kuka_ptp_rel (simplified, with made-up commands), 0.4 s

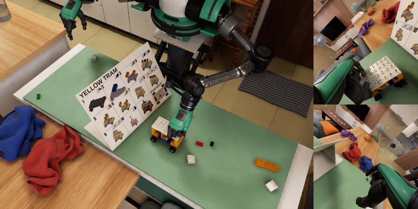R joints 88 58 -42 112 71 -102 41, 497 -248 335, 0 1 -100, 100 2 0, 47, tips 15 4 124, 15 89 125, 6 43 74, -10 40 66, -21 39 59. L joints 80 66 -73 100 62 -62 39, 582 306 102, -3 0 -100, -100 -1 3, 9, tips 18 -29 103, 18 -62 104, 6 -44 67, -10 -41 59, -22 -40 54. Torso joints 220. Base. Camera 1110 548 1017, -53 -33 -78, -54 84 0

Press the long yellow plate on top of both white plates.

R: PTP_REL {A1 -0.13, A2 0.39, A3 0.23, A4 0.33, A5 0.25, A6 0.07, A7 0.04}
R: GRIP(46.8)
L: PTP_REL {A1 0.01, A2 1.82, A3 0.93, A4 2.75, A5 -1.30, A6 1.15, A7 1.57}
L: GRIP(14.1)
L: SET_thumb({thumb_x -0.2, thumb_y 1.8, thumb_z 0.6})
L: SET_middle({middle_x 0.0, middle_y -0.1, middle_z 2.8})
L: SET_ring({ring_x 0.4, ring_y -0.2, ring_z 1.9})
L: SET_little({little_x 0.8, little_y 1.2, little_z 1.6})
